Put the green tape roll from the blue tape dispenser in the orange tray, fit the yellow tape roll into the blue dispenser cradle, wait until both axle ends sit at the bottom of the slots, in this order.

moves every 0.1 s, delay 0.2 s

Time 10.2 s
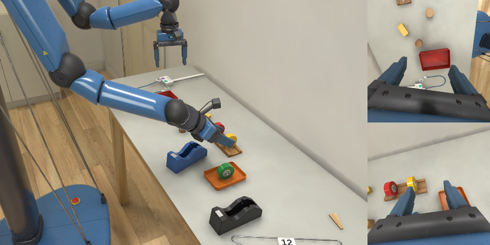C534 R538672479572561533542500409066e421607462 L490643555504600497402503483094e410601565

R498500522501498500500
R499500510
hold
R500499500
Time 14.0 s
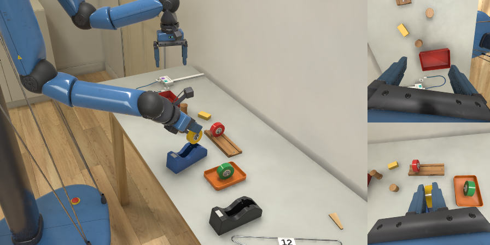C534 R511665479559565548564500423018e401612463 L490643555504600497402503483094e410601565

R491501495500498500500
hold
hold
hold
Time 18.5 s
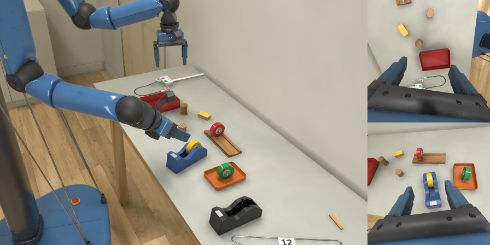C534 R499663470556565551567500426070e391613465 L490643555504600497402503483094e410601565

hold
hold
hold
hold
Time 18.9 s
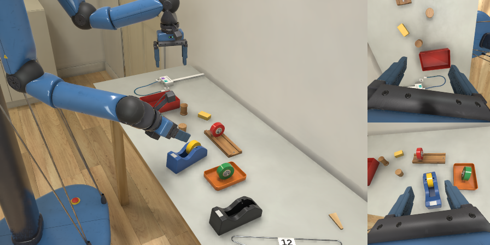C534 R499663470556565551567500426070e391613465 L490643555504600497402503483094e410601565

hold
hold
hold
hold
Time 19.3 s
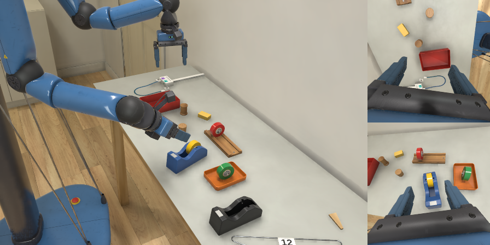C534 R499663470556565551567500426070e391613465 L490643555504600497402503483094e410601565

done
